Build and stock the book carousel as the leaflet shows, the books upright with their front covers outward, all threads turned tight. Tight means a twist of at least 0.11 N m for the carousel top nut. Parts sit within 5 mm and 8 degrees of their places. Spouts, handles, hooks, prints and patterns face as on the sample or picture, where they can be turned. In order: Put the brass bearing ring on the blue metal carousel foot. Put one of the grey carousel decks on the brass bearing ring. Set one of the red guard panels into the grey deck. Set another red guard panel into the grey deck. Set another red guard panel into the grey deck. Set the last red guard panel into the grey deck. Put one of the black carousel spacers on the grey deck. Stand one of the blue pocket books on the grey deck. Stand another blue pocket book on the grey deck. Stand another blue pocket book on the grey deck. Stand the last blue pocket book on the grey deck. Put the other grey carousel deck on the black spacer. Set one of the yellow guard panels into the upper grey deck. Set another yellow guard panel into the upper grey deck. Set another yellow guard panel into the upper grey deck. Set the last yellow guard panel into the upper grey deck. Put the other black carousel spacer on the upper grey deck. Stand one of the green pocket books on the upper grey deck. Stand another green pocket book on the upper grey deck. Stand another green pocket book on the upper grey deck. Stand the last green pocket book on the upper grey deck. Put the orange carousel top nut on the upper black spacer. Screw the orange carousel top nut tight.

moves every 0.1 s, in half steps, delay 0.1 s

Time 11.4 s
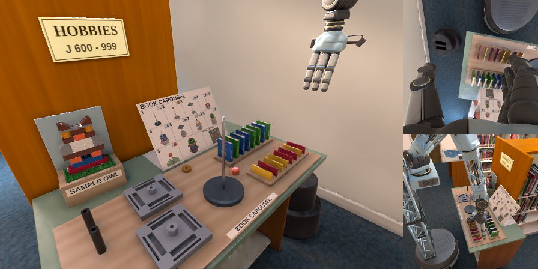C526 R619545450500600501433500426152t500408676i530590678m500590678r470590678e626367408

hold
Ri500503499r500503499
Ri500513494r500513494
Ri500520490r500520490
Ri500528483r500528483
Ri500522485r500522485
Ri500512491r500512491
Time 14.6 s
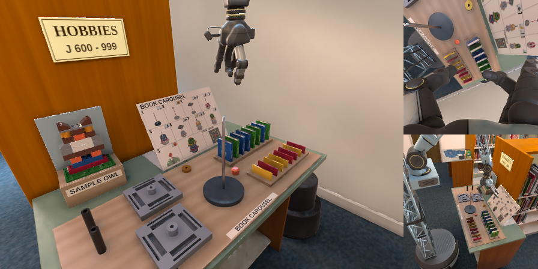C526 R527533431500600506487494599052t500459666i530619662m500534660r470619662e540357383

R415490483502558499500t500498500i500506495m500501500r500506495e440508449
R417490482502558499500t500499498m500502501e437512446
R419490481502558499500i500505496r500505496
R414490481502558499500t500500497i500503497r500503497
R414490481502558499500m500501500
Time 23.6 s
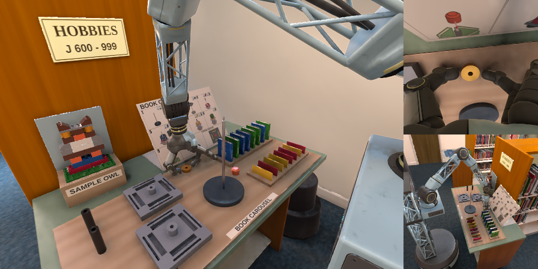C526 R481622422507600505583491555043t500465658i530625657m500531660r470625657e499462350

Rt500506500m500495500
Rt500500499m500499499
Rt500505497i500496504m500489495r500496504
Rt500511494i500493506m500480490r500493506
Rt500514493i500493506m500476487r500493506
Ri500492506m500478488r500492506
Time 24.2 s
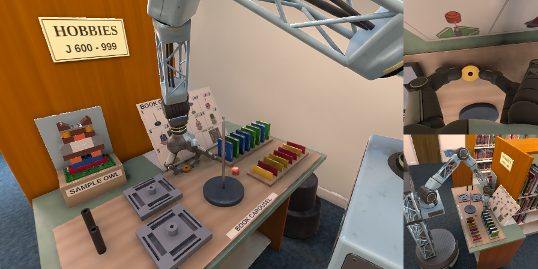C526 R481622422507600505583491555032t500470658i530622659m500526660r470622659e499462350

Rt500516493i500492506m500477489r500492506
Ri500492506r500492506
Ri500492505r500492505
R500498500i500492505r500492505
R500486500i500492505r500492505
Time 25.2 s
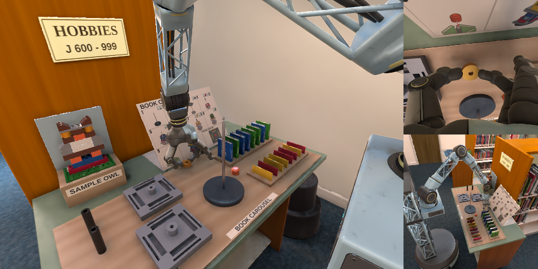C526 R482612421507600505583491555031t500471658i530600675m500525660r470600675e503455346

R536400455499512498500
R537402452499512498500
R539404454499514498500
R539402454497514499500
R537402454497514499500
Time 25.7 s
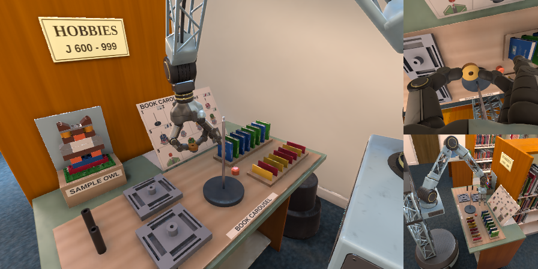C526 R490587410507600504589491546031t500471658i530600675m500525660r470600675e516436331

R539402454498516496500
R539404452498516496500e572446438
R539404452499516498500e580448443
R540404451499516498500
R545410451499516498500
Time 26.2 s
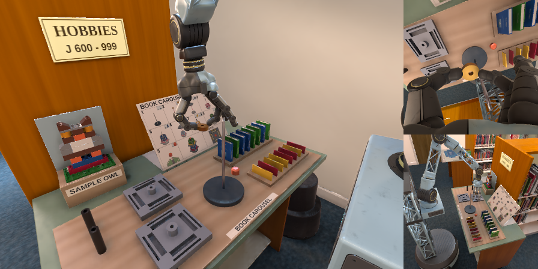C526 R500562398508600503594492533031t500471658i530600675m500525661r470600675e536420316

R548428454499514498500
R553446456499512498500
R551468462501510497500
R545494467501508497500
R529512477499506498500
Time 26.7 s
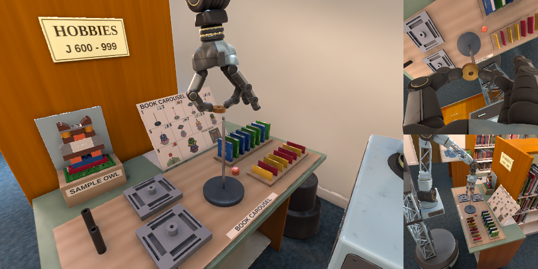C526 R512546386508600502597492522031t500471658i530600675m500525661r470600675e564408310

R513510490
R504502498
hold
hold
R498500501499500498500
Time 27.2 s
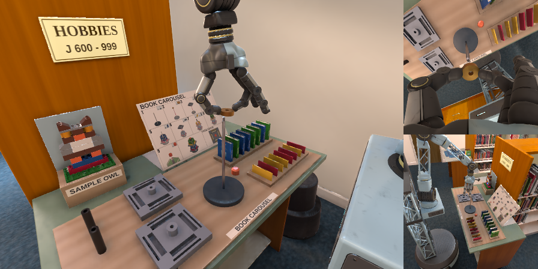C526 R516547383508600502598492519031t500471658i530600675m500525661r470600675e568407311

R498502505501500497500
R497504508500500496500
R495504509500500496500
R495504509500500496500
R495506509
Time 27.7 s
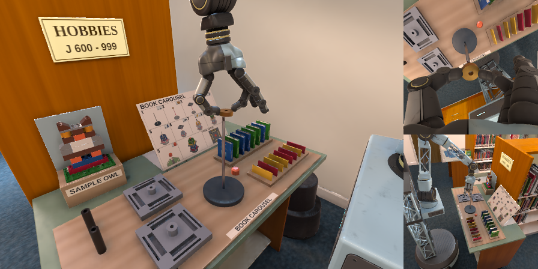C526 R516548384511599502598489519031t500471658i530600675m500525661r470600675e563409310

R497506510501500497500
R497504510501500497500
R497504508500500496500
R496506506
R498508505
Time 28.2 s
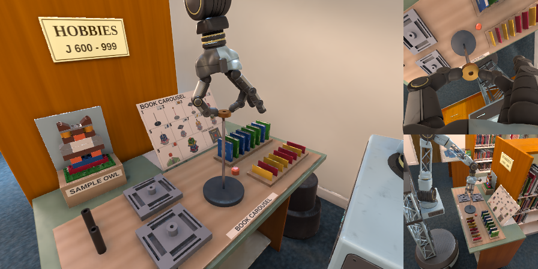C526 R515550387514599502597486519031t500471658i530600675m500525661r470600675e557411309

R499510503
R501510502
R500510500
R500510500
R500510500
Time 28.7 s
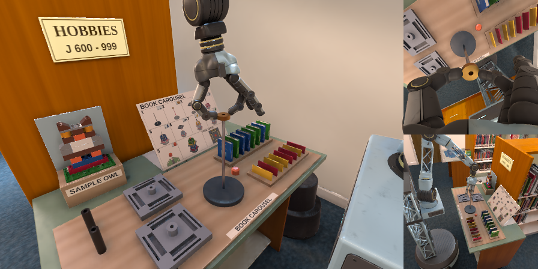C526 R514552387515599502597485519031t500471658i530600675m500525661r470600675e553412309

R500510500
R500510500
R500508500
R500504500
Rt500514493m500476487
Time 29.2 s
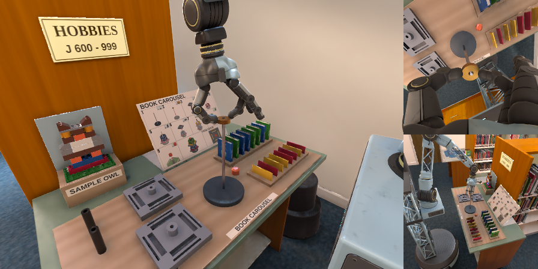C526 R515555387515599502597485519031t500471658i530600675m500525661r470600675e551413309

hold
hold
R500512500488502496500e457518507
R498526501474504495500e417538519
R496536502465506493500e398552535
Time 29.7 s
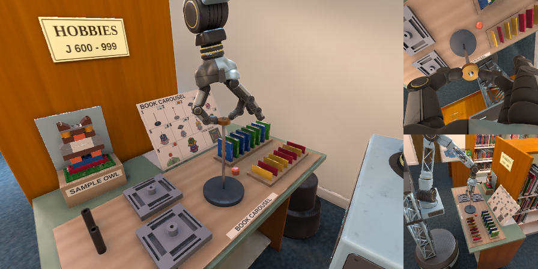C526 R515556387515599500597485519031t500471658i530600675m500525661r470600675e548414309

R498536501463506494500e407554553
R501538502463506494500
R499542503461506494500
R499544503463506494500
R499546503467504494500
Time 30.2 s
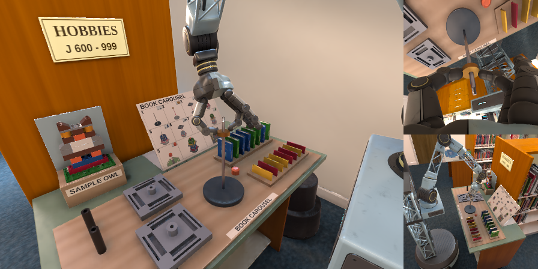C526 R515566387521592468597484519031t500472658i530600675m500526661r470600675e525428323

R500556500480502498500
R500566500491502499500
R500570500
R499572498
R500570500
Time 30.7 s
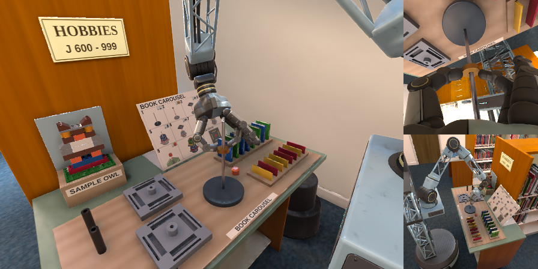C526 R515582387523585453597485519031t500472658i530600675m500526661r470600675e512441336

R500570500
R500570500
R500570500
R500570500e469548519
R500568500e469548519
